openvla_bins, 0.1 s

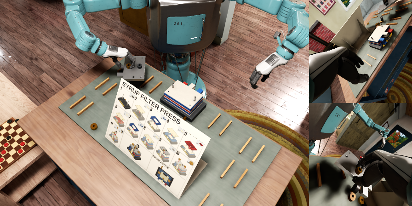R -129 -173 1218, 29 58 76, 96 -15 -25, 27, tips 15 25 124, 25 67 125, 6 67 125. L 425 -87 1064, 3 61 79, 87 -41 28, 34, tips 15 -22 124, 21 -71 125, 4 -71 125. Base. Camera 1012, -3 -61 -79

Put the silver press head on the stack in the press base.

143 134 121 130 141 145 32 128 128 128 128 128 128 128 128 128 128 128 128 128 128 128 90 128 128 128 128 128 128 128 128 128 128 128 128
